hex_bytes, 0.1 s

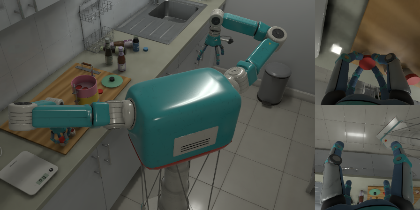R 301 868 1401, 0 100 0, -92 1 -38, 126, tips 0 -73 123, 72 0 123, 0 72 123, -72 0 123. L -437 1118 1024, 0 100 0, -72 0 69, 31, tips 0 21 123, 22 0 122, 0 -24 122, -23 0 122. Base. Camera 1167, 1 66 75, 100 -2 0

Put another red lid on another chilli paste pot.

8008008008008008000008008008008008008008008008008008008007FC80183E800800800E028007A97B67937FA79380086F7958707FA794800800800
